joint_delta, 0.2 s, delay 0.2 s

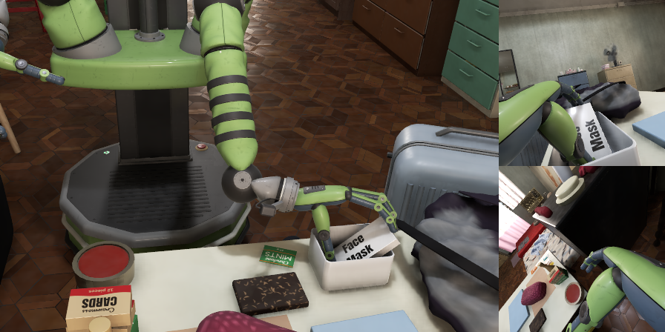R joints 2 16 -7 133 -13 -19 77, 614 -227 272, 50 72 -49, 59 -69 -41, 118, tips 15 -28 141, 23 110 144, 6 110 144. L joints -19 85 -35 63 101 -66 -21, 826 352 62, 42 58 -70, 0 -77 -64, 115, tips 15 27 141, 23 -103 144, 6 -104 144. Torso joints 282. Camera 1528 -27 679, -84 19 -51, 19 98 5

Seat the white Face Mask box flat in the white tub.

R500501500500500499500500 L498505493498507505500503t501501500i500497500m500498500
